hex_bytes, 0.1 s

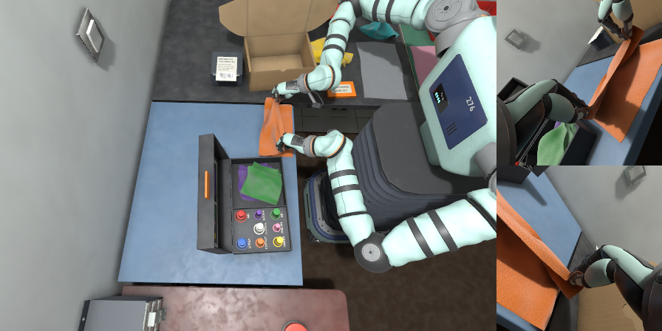R 122 811 604, -22 96 18, -97 -24 6, 0, tips 11 34 105, 18 38 104, 5 42 107. L 131 810 406, -26 96 9, 87 27 -40, 0, tips 14 -37 104, 19 -43 106, 3 -37 105. Base. Camera 870, 2 92 39, 100 -2 0

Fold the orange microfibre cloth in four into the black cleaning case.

8047CF8367CC7EB80CFFF80080080080080080080080080081082D83B84F7FB802FFF800800800800800800800800800800800800
